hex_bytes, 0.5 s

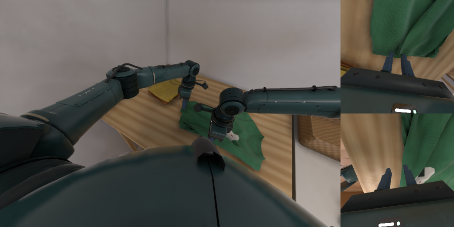R 169 438 215, 0 100 -1, 33 1 94, 33. L 80 486 427, -6 98 -20, -32 -20 -93, 22. Base. Head 14 53. Camera 1277, 0 79 61, 100 0 0

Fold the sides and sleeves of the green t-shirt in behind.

5B67BF7D27F98077FFB148028087D87F57FD801C3F800800800800800
